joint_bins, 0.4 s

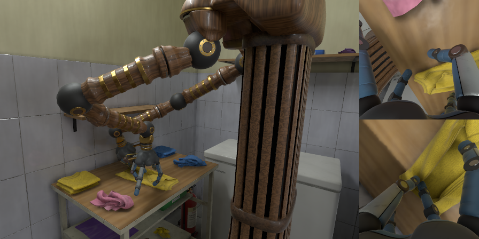R joints -5 60 -93 45 55 -89 -28, 711 -5 48, -1 -44 -90, 6 89 -44, 0, tips 0 -11 183, 115 0 177, 0 8 183, -116 0 177. L joints 47 71 -130 120 -129 69 113, 437 146 76, -1 -1 -100, 91 42 -1, 60, tips 0 40 178, 145 0 159, 0 -40 179, -145 0 159. Torso joints 526. Base. Camera -284 890 592, 57 -81 -17, -82 -58 3

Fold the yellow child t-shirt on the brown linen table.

121 126 130 117 128 133 125 0 128 128 128 128 128 128 128 128 128 128 128 128 128 128 128 128 128 128 128 78 128 128 128 128 128 128 128 128 128 128 128 128 128 128 128 128
